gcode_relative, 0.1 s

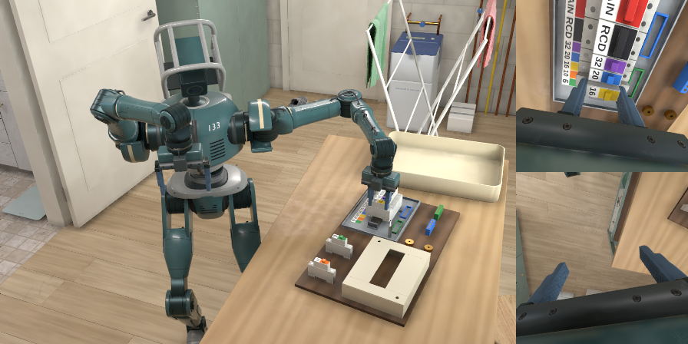R 485 -12 347, 0 0 -100, 0 100 0, 110. L 274 574 87, 0 0 -100, 57 82 0, 44. Base. Camera 1746 149 1173, -85 2 -53, 6 100 -5

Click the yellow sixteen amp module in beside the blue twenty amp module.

T2 G91 G1 X-0.5 Y0.6 Z-7.6 A0.0 B0.0 C0.0 S33.0
